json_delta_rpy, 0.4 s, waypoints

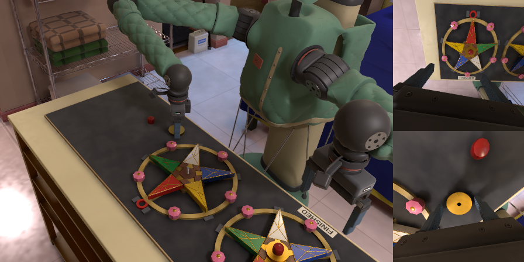R 577 67 30, 0 0 -100, -43 -90 0, 74. L 566 699 277, 0 0 -100, 0 -100 0, 110. Camera 1062 968 842, -42 -66 -63, -87 49 6

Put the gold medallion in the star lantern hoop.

{"right": {"position": {"x": -0.4, "y": -0.1, "z": -3.8}, "rotation": {"roll": -0.1, "pitch": 0.0, "yaw": 0.0}, "grip": 0.48}, "left": {"position": {"x": -0.1, "y": 0.0, "z": 0.1}, "rotation": {"roll": -0.1, "pitch": 0.0, "yaw": 0.0}}}
